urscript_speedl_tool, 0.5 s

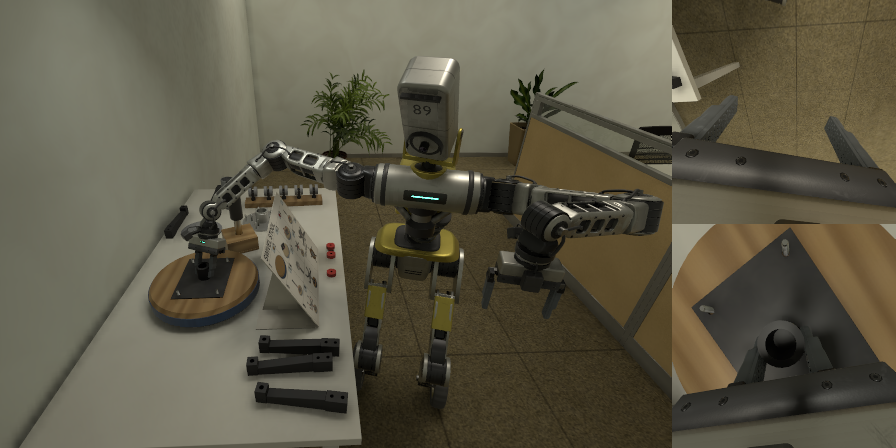R -433 758 969, -13 92 -38, -95 0 32, 41. L 384 536 575, 0 100 0, 97 0 -24, 110. Base. Camera 839, 0 51 86, 100 -1 0

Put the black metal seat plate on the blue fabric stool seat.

speedl(in_tool([-0.004, -0.015, -0.003, 0.00, 0.00, 0.00]), a=5) # right
rq_move(255) # right
speedl(in_tool([0.000, 0.000, 0.000, 0.00, 0.00, 0.00]), a=5) # left
rq_move(0) # left
set_base([0.000, 0.000, 0.000])
